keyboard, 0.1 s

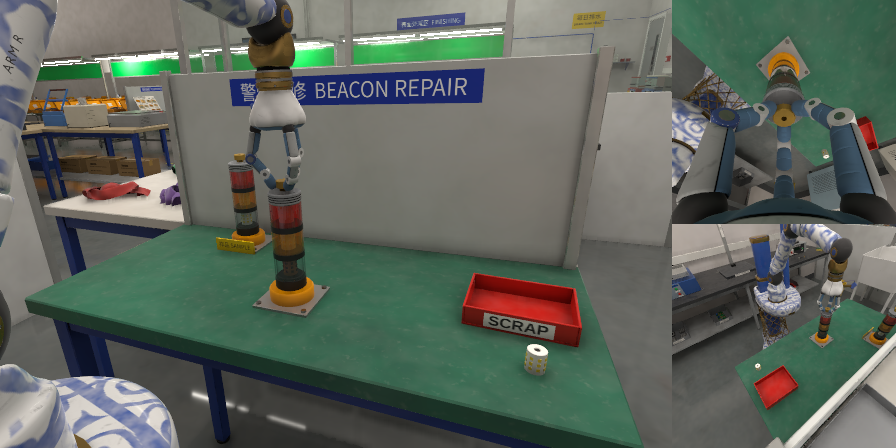R -97 158 687, 1 100 -1, 100 -1 3, 21, tips 0 -18 146, 16 9 146, -16 10 146. Base. Camera 389, -1 33 94, 100 3 0

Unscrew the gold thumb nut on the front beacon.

> q12 x15
